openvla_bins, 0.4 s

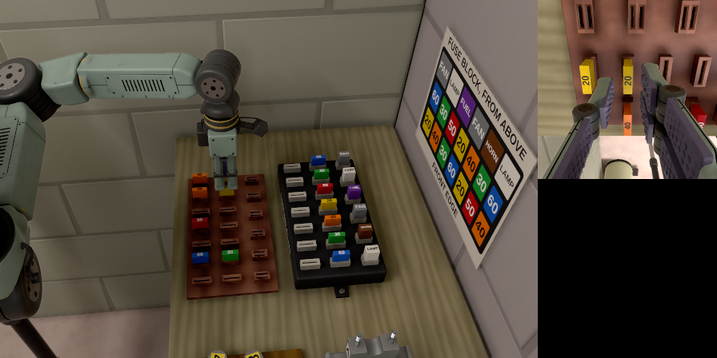R -88 -6 1030, -1 69 73, 10 72 -68, 24. Base. Camera 823, 1 -69 -73

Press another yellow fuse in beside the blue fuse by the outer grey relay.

128 138 138 128 128 128 51 128 128 128
